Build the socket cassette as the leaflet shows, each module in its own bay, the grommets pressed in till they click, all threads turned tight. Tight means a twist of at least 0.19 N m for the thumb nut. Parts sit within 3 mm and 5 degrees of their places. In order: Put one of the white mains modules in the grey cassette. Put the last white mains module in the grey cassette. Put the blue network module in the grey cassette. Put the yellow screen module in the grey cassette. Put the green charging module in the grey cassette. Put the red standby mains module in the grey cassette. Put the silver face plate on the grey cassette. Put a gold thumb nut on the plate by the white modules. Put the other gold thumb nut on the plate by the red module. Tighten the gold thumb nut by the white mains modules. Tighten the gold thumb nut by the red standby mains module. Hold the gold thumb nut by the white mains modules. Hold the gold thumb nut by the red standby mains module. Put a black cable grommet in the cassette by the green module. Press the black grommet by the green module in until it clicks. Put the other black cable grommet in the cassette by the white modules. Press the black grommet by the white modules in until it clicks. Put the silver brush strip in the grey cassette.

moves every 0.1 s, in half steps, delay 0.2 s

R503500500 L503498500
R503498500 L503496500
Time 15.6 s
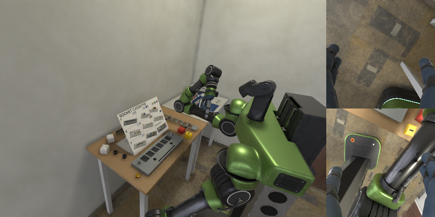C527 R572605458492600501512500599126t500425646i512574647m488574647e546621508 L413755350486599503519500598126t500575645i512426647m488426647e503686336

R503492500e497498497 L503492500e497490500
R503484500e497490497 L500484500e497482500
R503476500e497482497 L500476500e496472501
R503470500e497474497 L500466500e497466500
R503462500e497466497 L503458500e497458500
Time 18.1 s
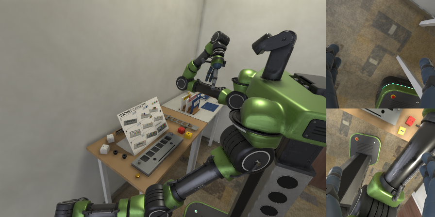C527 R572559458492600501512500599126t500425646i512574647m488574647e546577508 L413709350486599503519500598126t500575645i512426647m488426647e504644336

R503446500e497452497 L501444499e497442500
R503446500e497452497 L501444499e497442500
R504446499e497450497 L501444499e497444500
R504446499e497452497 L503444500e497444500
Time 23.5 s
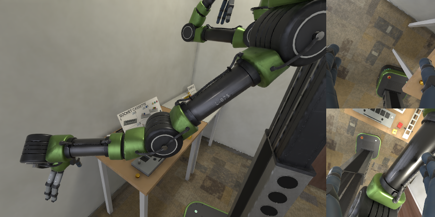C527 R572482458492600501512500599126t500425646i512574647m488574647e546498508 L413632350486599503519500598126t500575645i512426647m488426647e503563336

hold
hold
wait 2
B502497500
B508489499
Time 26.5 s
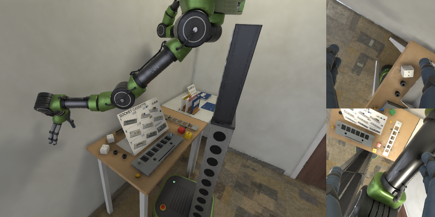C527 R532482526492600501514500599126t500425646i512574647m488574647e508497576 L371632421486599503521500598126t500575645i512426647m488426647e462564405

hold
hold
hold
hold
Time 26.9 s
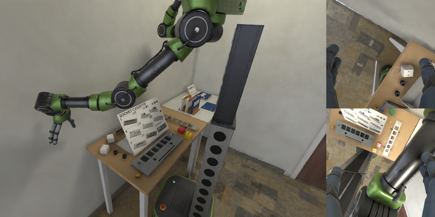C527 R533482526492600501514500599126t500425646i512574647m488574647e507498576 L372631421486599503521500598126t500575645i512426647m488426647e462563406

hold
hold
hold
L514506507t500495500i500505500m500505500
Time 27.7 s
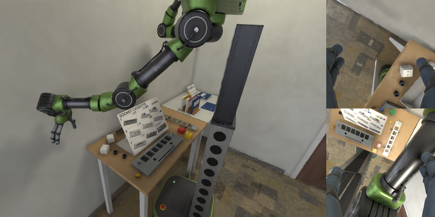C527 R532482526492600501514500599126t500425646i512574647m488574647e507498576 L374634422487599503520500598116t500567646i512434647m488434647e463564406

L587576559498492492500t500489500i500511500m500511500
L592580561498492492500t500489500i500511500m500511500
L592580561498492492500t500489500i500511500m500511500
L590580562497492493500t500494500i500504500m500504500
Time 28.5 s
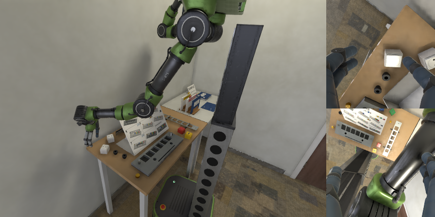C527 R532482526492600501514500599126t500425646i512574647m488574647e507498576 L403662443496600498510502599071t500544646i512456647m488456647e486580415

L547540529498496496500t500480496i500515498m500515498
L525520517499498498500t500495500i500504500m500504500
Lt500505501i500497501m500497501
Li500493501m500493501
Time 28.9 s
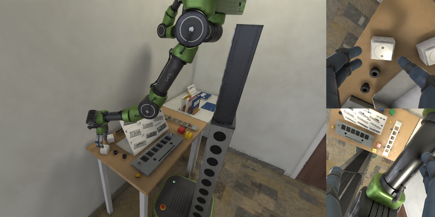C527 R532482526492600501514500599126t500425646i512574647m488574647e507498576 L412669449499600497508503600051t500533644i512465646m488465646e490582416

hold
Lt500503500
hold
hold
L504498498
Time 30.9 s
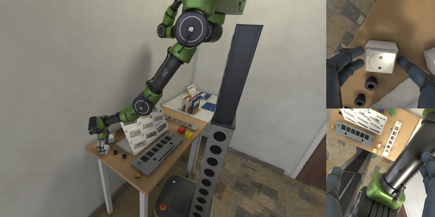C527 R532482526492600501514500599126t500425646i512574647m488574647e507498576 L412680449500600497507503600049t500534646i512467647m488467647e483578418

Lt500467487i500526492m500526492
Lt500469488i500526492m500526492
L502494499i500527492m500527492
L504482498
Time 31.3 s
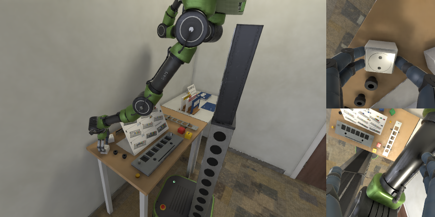C527 R532482526492600501514500599126t500425646i512574647m488574647e507498576 L412680449500600497507503600044t500530644i512469647m488469647e483578418

L508468494502498499500
L523450483502490499500
L545440468499478498500
L572442451496462497500
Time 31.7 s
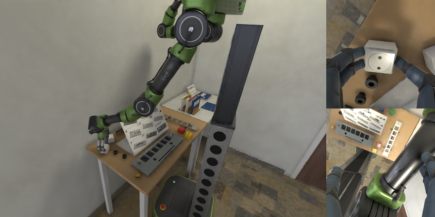C527 R532482526492600501514500599126t500425646i512574647m488574647e507498576 L412678449500600497507503600043t500529644i512469646m488469646e485580417

L594448436496446495500
L611456431495434498500
L618458432492426502500
L625462442486424504500
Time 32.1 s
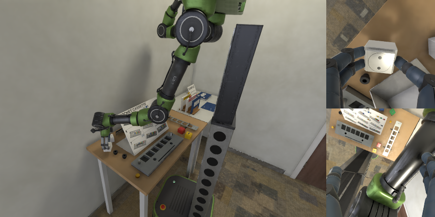C527 R532482526492600501514500599126t500425646i512574647m488574647e507498576 L421668442502600496488504599043t500529644i512469646m488469646e505587413

L627464456485424505500
L633472478485434505500
L635484492487444506500
L637502505494458505500
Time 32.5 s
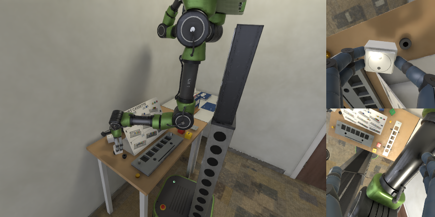C527 R532482526492600501514500599126t500425646i512574647m488574647e507498576 L445661431503599490443510581043t500529644i512469646m488469646e540589406

L634520508502468504500
L625536503510476502500
L610546495515482500500
L580550491515488500500
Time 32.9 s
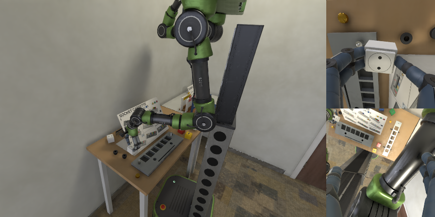C527 R532482526492600501514500599126t500425646i512574647m488574647e507499576 L465661432503599487425511566043t500529644i512469646m488469646e556585399

L552550493511492499500
L525540497
L513530499
L504516498
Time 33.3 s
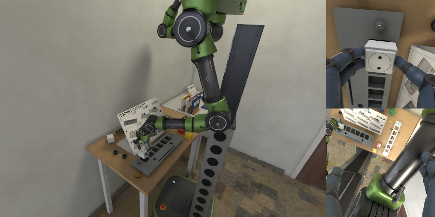C527 R532482526492600501514500599126t500425646i512574647m488574647e507499576 L480669431504600496420506559043t500529644i512469646m488469646e566580393

hold
hold
hold
hold
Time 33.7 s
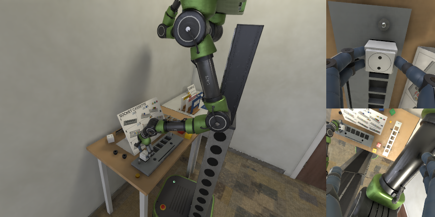C527 R532482526492600501514500599126t500425646i512574647m488574647e507499576 L481673431504600496419506559043t500529644i512469646m488469646e566580393

L502500499
L500502500502500499500
L500506500
L500508500501498497500
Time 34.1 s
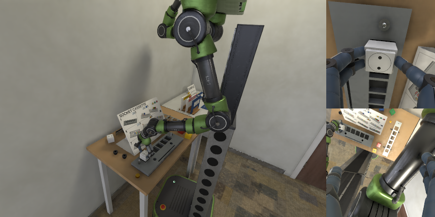C527 R532482526492600501514500599126t500425646i512574647m488574647e507499576 L482673431504600496419506559043t500529644i512469646m488469646e566580393

L502510499
L502510499
L502512499
L500512500
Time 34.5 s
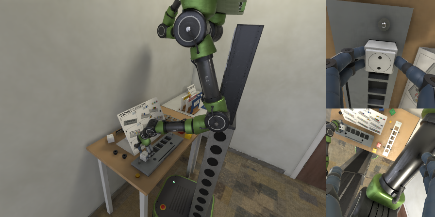C527 R532482526492600501514500599126t500425646i512574647m488574647e507499576 L481675431506600497419506558043t500529644i512469646m488469646e565580393

L502512499
L501510497
L501510497
L501510497
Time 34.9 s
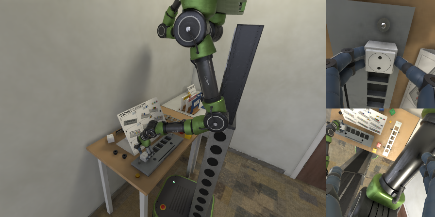C527 R532482526492600501514500599126t500425646i512574647m488574647e507499576 L481677431506600497419506558043t500529644i512469646m488469646e564581394

L502510499
L502508499
hold
hold
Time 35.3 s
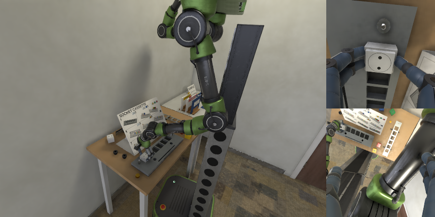C527 R532482526492600501514500599126t500425646i512574647m488574647e507499576 L481679431506600497419506558043t500529644i512469646m488469646e564581394

hold
Lt500485496i500514497m500514497
Lt500499500i500501500m500501500
Lt500501500i500499500m500499500
Lt500503500i500497500m500497500
Lt500503500i500497500m500497500
Lt500507500i500494500m500494500
Lt500507501
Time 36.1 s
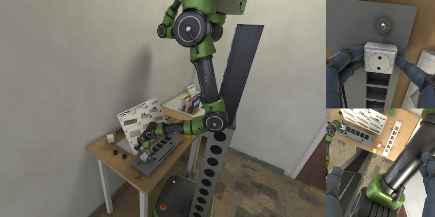C527 R532482526492600501514500599126t500425646i512574647m488574647e507499576 L481679431505600497419506558049t500532644i512466647m488466647e563581394

hold
hold
hold
L502492499
L502478499
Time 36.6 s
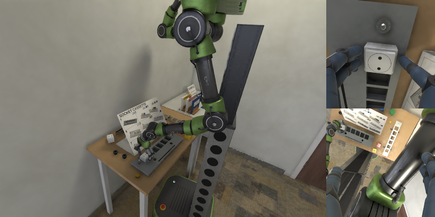C527 R532482526492600501514500599126t500425646i512574647m488574647e507499576 L481679431506600497419506558061t500539645i512461647m488461647e563581394

L495458498t500503500i500498500m500498500
L484438499500498500500
L461432501500496500500t500502500
L435438502497492499500
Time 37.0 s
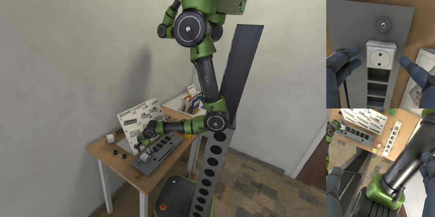C527 R532482526492600501514500599126t500425646i512574647m488574647e507499576 L481675431506600497419506558063t500541645i512460647m488460647e564581394

L407454504497488499500
L387470508498484496500
L376484514501484497500
L374496519504486498500
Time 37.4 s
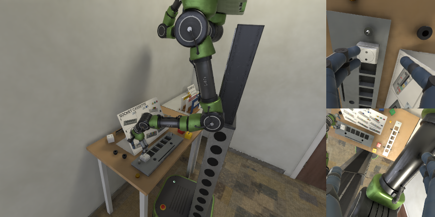C527 R532482526492600501514500599126t500425646i512574647m488574647e507499576 L470665432506600496416507554065t500542645i512459647m488459647e561583397

L378504528508494498500
L382512540513508499500
L390516553517526499500
L396520566520544500500
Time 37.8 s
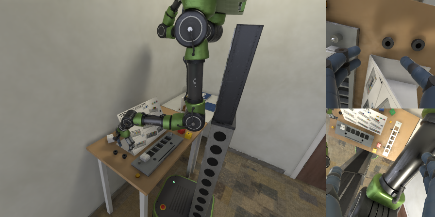C527 R532482526492600501514500599126t500425646i512574647m488574647e507499576 L448665436508600499413507549065t500542645i512459647m488459647e543588404

L404518578522556499500
L411516588520562500500
L419512597518560500500
L427508604514554502500
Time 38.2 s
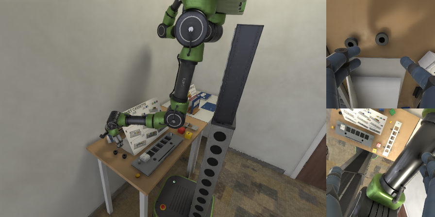C527 R532482526492600501514500599126t500425646i512574647m488574647e507498576 L430668448511599508428502569065t500542645i512459647m488459647e521590410

L437504607510540502500
L448502606505524502500
L461502591502510504500
L473500570500500504500
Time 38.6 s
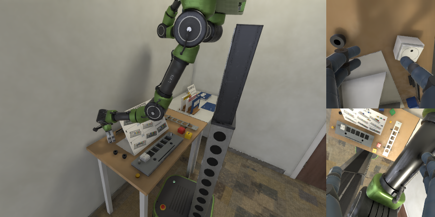C527 R532482526492600501514500599126t500425646i512574647m488574647e507498576 L418670466513598511452497588066t500542645i512459647m488459647e498585418

L487500543
hold
L501498506
hold
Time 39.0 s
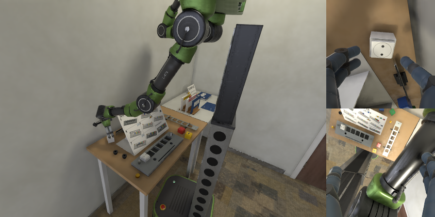C527 R532482526492600501514500599126t500425646i512574647m488574647e507498576 L413671478512599511453496588066t500542645i512459647m488459647e487579425

hold
hold
L500508500
L499518498
L499534498
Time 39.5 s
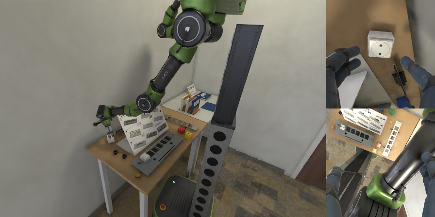C527 R532482526492600501514500599126t500425646i512574647m488574647e507498576 L413671478512599511453496588066t500542645i512459647m488459647e487579426

L499544498
L499544498
L501534497
L501518497
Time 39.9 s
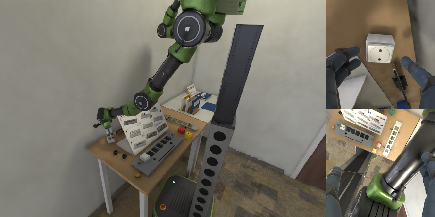C527 R532482526492600501514500599126t500425646i512574647m488574647e507498576 L413676478512599511453496588066t500542645i512459647m488459647e483576428

hold
hold
Lt500496500i500504500m500504500
Lt500488500i500512500m500512500
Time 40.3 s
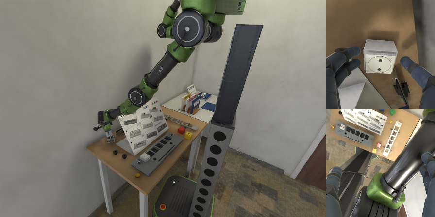C527 R532482526492600501514500599126t500425646i512574647m488574647e507498576 L412681478512599511453496588066t500542645i512459647m488459647e477572430

Lt500488500i500512500
Lt500499500i500501500m500501500
Lt500492498i500506499m500506499
Lt500480494i500515496m500515496
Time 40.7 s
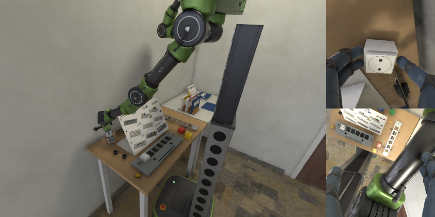C527 R532482526492600501514500599126t500425646i512574647m488574647e507498576 L412681478512599511453496588049t500533645i512467647m488467647e477572430

Lt500468488i500525493m500525493
Lt500470488i500525492m500525492
L504494498t500470489i500527492m500527492
L504482498
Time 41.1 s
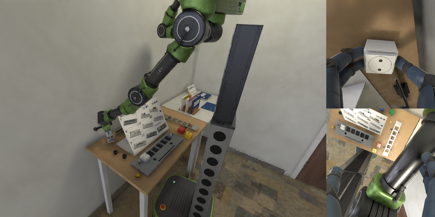C527 R532482526492600501514500599126t500425646i512574647m488574647e507498576 L412681478512599511453496588044t500530644i512469646m488469646e477572430

L505464496
L509446481
L515434462
L530440431501500497500
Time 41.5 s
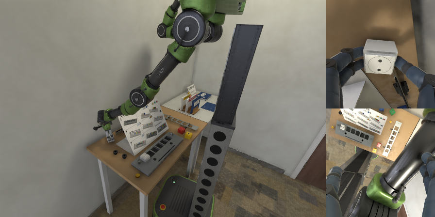C527 R532482526492600501514500599126t500425646i512574647m488574647e507498576 L412679478512599511453496588044t500529644i512469646m488469646e480575429

L545454406501498497500
L561470390498494496500
L572478385496492497500
L582482387496488497500
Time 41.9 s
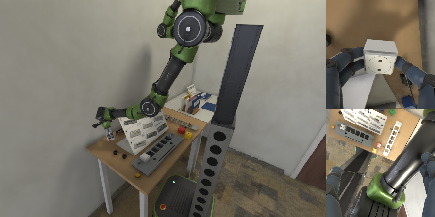C527 R532482526492600501514500599126t500425646i512574647m488574647e507498576 L416669469512599512453495588044t500529644i512469646m488469646e494583420

L589482392494486496500
L598484402492484497500
L604482410489484496500
L613484421489482496500
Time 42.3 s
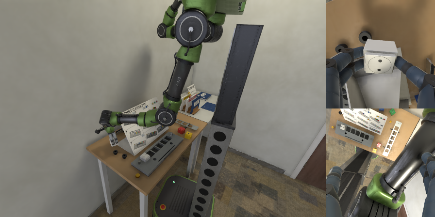C527 R532482526492600501514500599126t500425646i512574647m488574647e507498576 L429665450512599511447497585043t500529644i512469646m488469646e513589412

L619484434489482494500
L625488460488482493500
L626492486487484491500
L624498520492484493500
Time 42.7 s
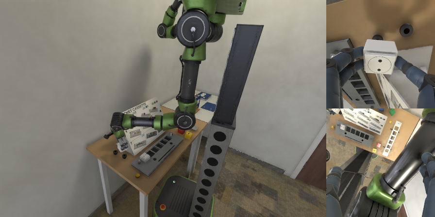C527 R532482526492600501514500599126t500425646i512574647m488574647e507498576 L447662436514599507439503579043t500529644i512469646m488469646e535589408

L621506541498482496500
L619514548505478502500
L618520540511474508500
L603526523512474512500
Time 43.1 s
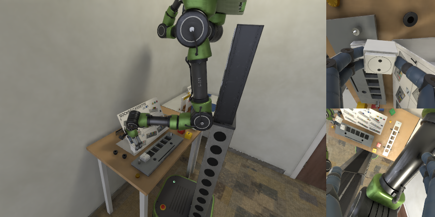C527 R532482526492600501514500599126t500425646i512574647m488574647e507499576 L468662437517599503431510572043t500529644i512469646m488469646e553586403

L581534509512478512500
L551540501509484509500
L526544499
L509538500
